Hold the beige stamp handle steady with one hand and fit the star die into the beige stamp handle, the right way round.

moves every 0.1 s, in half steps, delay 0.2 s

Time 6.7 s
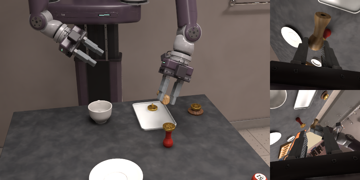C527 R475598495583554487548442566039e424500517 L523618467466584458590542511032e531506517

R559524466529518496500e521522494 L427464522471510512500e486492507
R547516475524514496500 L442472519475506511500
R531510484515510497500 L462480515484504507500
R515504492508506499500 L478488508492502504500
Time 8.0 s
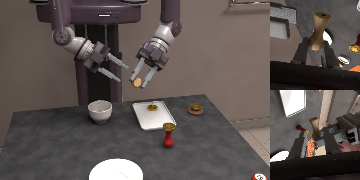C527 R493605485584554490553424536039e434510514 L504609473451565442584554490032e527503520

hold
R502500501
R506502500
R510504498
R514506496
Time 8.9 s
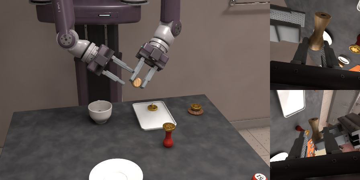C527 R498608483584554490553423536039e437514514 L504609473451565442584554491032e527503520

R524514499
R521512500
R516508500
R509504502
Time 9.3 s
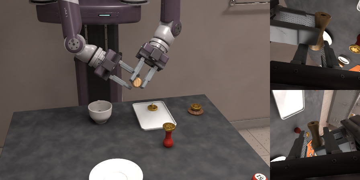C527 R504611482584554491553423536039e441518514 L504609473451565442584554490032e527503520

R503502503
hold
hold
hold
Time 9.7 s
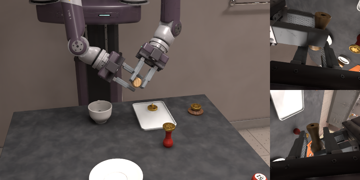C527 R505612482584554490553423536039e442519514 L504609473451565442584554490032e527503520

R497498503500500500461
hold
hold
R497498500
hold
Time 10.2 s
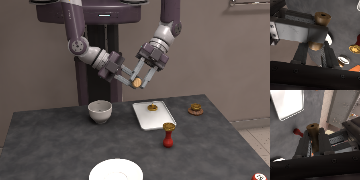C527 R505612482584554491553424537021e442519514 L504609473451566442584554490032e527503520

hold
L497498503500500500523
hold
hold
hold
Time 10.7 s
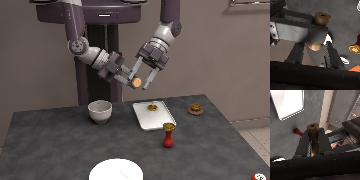C527 R505612482584554490553424536021e442519514 L504609473451566442584554491055e527503520

hold
L502492507
L507488511
R495498503 L513482519502498501500
R491498505 L522480526506496502500
R482500509503500500500 L534490531516492503500
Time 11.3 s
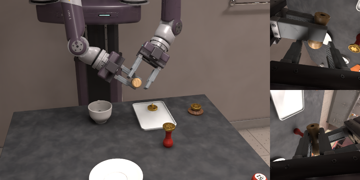C527 R505612482584554490553423536021e442519514 L505607475451566442584554491055e528501521

R474502509506500500500 L542504530526488503500
R467504509508498499500 L549520528533482504500
R461506509511498499500 L555534528540478505513
R461508509510500501500 L557538532541476503500
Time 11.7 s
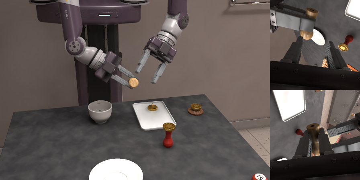C527 R501613484584554492553422534021e439519513 L514607481454572448582556505055e533498525

R463508510508500499500 L557536535541474501500
R465506510508498499500 L553534534537476500500
R465506510510498501500 L550532531535476498500
R465506507510500501500 L548530530534476497500
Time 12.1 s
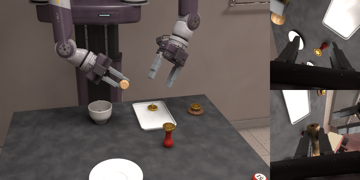C527 R493615485584554496553420528021e433520511 L527615487460585464577552537068e540500524

R467504509508500499500 L547528529532476496500
R467504509508500499500 L547526529530476492500
R467506509508500499500 L547526531530474489500
R467506509508500499500 L548528533529472488500
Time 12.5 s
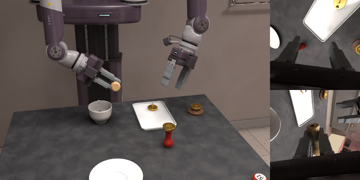C527 R486617487584554500553418523021e428521508 L538621493467592480569538562068e544503523

R464506509509500502500 L553532536527470483500
R463506510509500502500 L556538536524468481500
R463506510510500501500 L554540538521466475500
R464506509510500501500 L549540535516468474500
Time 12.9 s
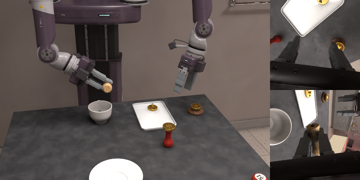C527 R478618489584554504553417517021e423522507 L549628500480598493556517581068e547507522

R467506509507500501500 L542538528509472476500
R476504506506500500500 L529528519504480483500
R485500506 L517516511502488488500
R492498504 L506506505501494493500
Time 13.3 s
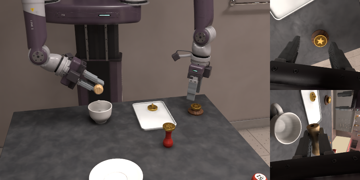C527 R471620490584554507553416511021e418523505 L560637506496600500538502593068e550513521

hold
L497498503
hold
L499500502
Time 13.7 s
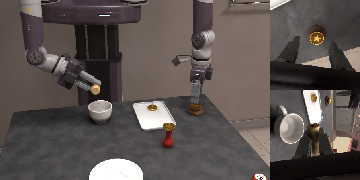C527 R470620491584554508553416511021e418523505 L562639507500600500534500594068e550514521

L500506503
L500516506
L502526507
L505534507
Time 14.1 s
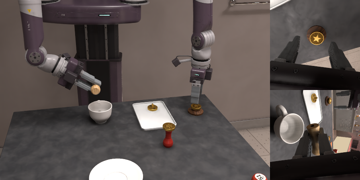C527 R470620491584554508553416511021e418523505 L562640507500600500534500594068e550516521

L503534505
L500528503
L497518503
L497512503
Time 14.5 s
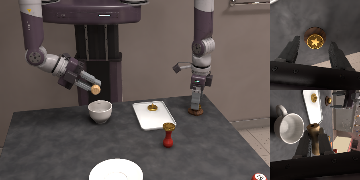C527 R470620491584554508553416511021e418523505 L563648508500600500534500594068e552523520

hold
hold
hold
L499498502500500500460
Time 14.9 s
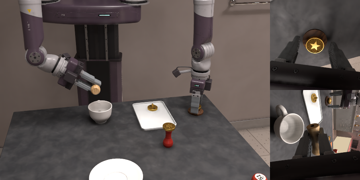C527 R470620491584554508553416511021e418523505 L563650508500600500534500594068e552525520

L499498502500500500460
L499498502500500500460
L497498503500500500461
hold
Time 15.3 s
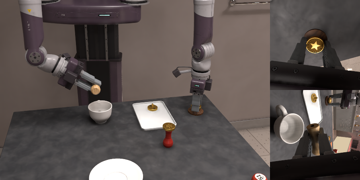C527 R470620491584554508553416511021e418523505 L563650508500600500534500594039e552525520

hold
L499496502
L499492502
L497484500
L497478500
L496472502
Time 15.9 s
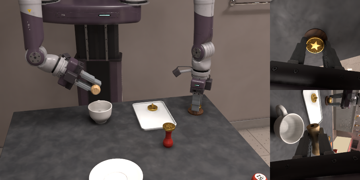C527 R470620491584554508553416511021e418523505 L563649508500600500534500594039e552524520

R497498503 L493468502
L482462500502498507500
R496498505 L464454496505498512500
L447448492506498515500
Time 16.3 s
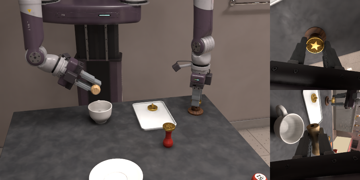C527 R470620491584554508553416511021e418523505 L561642508498600501533500594039e551517521

L431444489506496521500
L419446487505496525500
L418452486502496525500
L416456485499494526500
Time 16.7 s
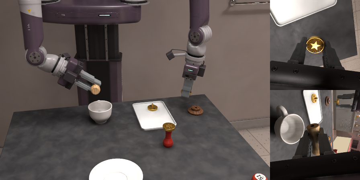C527 R470620491584554508553416511021e417523505 L547631506485599505531500595039e544508519

R499498502503500500500 L412458484497494526500
L408462483495494525500
R497498503500500500500 L405464483494494526500
R497500503 L405466483492494525500
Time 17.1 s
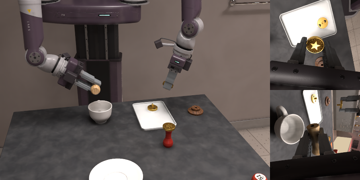C527 R470620491584554508553416510021e417523505 L528623502467594504527506596039e537502518

L406466484492494525500
R499498502 L409468484492494525500
L412468484491494524500
L415468483492494522500
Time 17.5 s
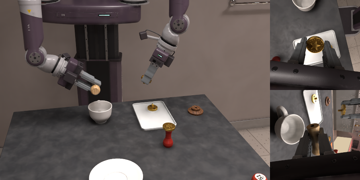C527 R470620491584554508553416510021e418523505 L508616498451587498521514597039e529499516

R499498502 L421468486492494522500
L435474490492494519500
L454480493494496513500
R500498503 L474488497496498507500
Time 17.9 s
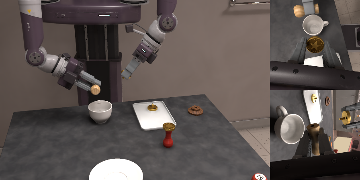C527 R470620491584554508553416510021e418523505 L491610495439579491514522597039e522497515

L490494499
L496498502
hold
L499498502
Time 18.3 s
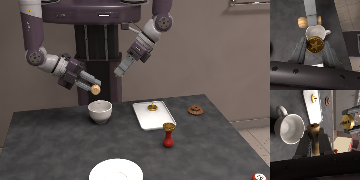C527 R470620491584554508553416510021e418523505 L488609495437577489512524596039e520497515

R500498500501504498500 L499496502502496501500
R503494500502508494500 L496492502505490504500
R507490498507516488500 L492488501510482506500
R511486493511528481500 L488484498518472507500
R515482489513536475500 L485480496524462509500
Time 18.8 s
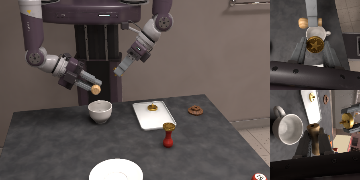C527 R471619490587550504550413504021e417524505 L487607494436576487504520598039e520496515

R514478483513540472500 L485480496527458512500
R515476479513542469500 L487480494528456513500
R514478477513542469500 L486478491528454513500
R511478481513542469500 L488478493528454513500
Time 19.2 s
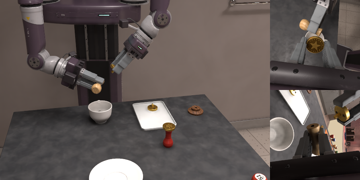C527 R474615486593532482529406483021e418529506 L484603493435573482472499596039e519493516

R508478481514542468500 L488478493528454513500
R507476480513542466500 L488478493528456513500
R504478483510542466500 L490478494528456513500
R502478486510542466500 L490480494528454513500
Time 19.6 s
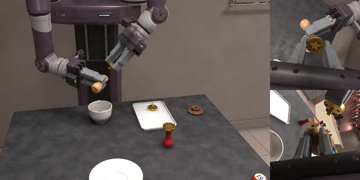C527 R477611481589513456498405469021e424535508 L482599491435572475442475578039e516490518

R499478486508540465500 L490480494528454513500
R497476485507540464500 L490480494529454512500
R494474485506540461500 L491478492531450513500
R492472488505540460500 L491478492531448513500
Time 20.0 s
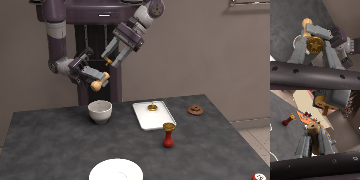C527 R477606477573495432465412468021e436541513 L480595489439572469423454545039e513485520

R492470488502538460500e561516551 L491478492531448513500e487486510
R489470491502538460500e552512559 L491480492528448513500e476478516
R488470493502534460500e544506560 L491482492525450511500e475478518
R490476497501528467500e533504548 L491486495522460508500e484488510
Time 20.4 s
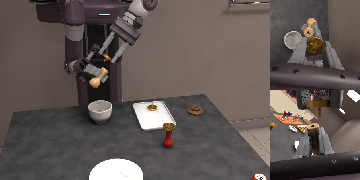C527 R475600474548479415433429480021e448545523 L478591486445575462420441499039e508480524

R493484499501520477500 L494488498515474507500
R494492500502512486500 L497492497507486504500
L498496499503494500500
R499496502 L499498502500498500500
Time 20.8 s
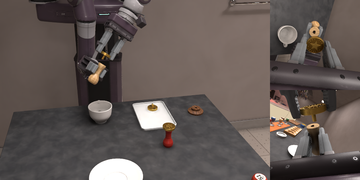C527 R474597474530473409419442491021e454545530 L477588485450577460426438474039e505477526

hold
hold
L497498503
hold
L496498502
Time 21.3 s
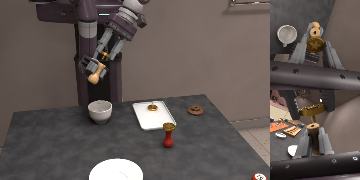C527 R474597474529473408418443491021e454545530 L477588485450577459426438474039e505477526

hold
L497498503
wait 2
L500500500
L502500494503500500500
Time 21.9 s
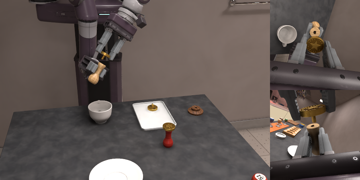C527 R474597474529473408418443491021e454545530 L477588485450577459426438474039e504477526

L505500488
L506502484501498498500
L503504487501498498500
L499502492
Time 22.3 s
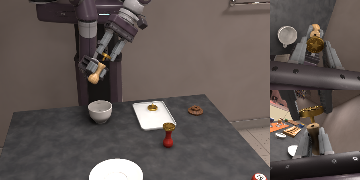C527 R474597474529473408418443491021e454545530 L478589482451578460426439472039e505478525

L497502497500500500500
L497502500
L494502500
L494502500
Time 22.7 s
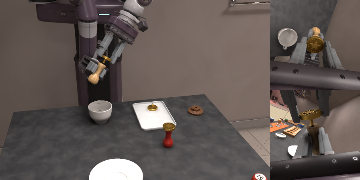C527 R474597474529473408418443491021e454545530 L478590481451578461426439472039e505479523

L494502500502498501500
L496502499
L494504500498502499500
L494504500497506497500
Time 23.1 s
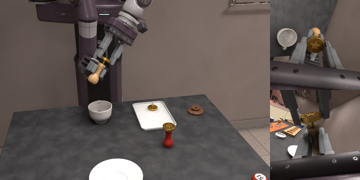C527 R474597474529473408418443491021e454545530 L478591480451578461427439470039e505480523

L494504500
L494504500500498500500
L494502500502496501500
hold
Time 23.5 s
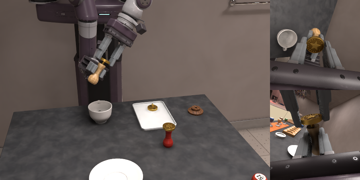C527 R474597474529473408418443491021e454545530 L477592480451578461426439472039e504481522

hold
L493506499
L491510498
L491510498
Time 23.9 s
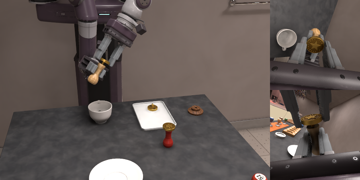C527 R473597474529473408418443491021e454545530 L477593480451578461426439472039e504481521

L491510495
L488512495
L488514495
L487516494
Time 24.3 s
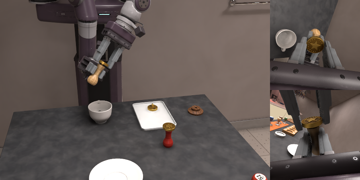C527 R473598473529474408419443491021e454545530 L476594479451578461426439472039e503482520

L488516493
hold
hold
hold
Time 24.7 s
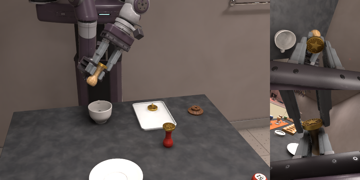C527 R473599473528475407419442491021e454545530 L475595478451578461426439472039e503484519

L494502500
L499496504
L502494507
L504492508
L504488508
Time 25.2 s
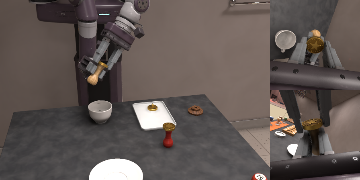C527 R473597474529473408418443491021e454545530 L476594479451578461426439472039e503483520

L504488508
L502490507
hold
hold
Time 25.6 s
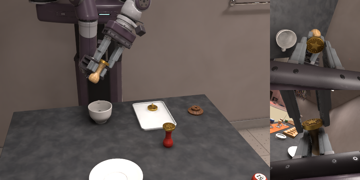C527 R474596474530472409418443491021e454545530 L476593479451578461426439472039e504482521

R494504500502502501534
hold
hold
hold
R495500506
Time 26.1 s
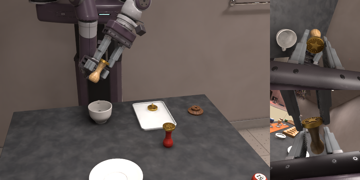C527 R474597474529472409418443491054e454545530 L477592480451578461426439471039e504481522

R494502513e494504510 Le499500502
R491506524e493506518 L499500502
R485510534503500500500e496506523 L502502501498500499500
R481514529509502502500e495498525 L515506497498498496500e501502498
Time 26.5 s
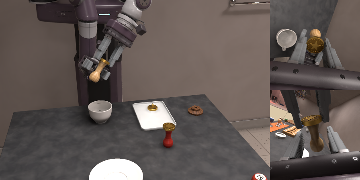C527 R473597475529472408418443491055e454546533 L477593480451578461426439471039e504481522

R482516516515506504500e496490517 L539512491498496490500e518508497
R482516503516506506500 L558518486496496489500e531512494
R481516495516506506500 L575522482496496486500e542516491
R481514492512506502500 L585524480494496485500e545520490
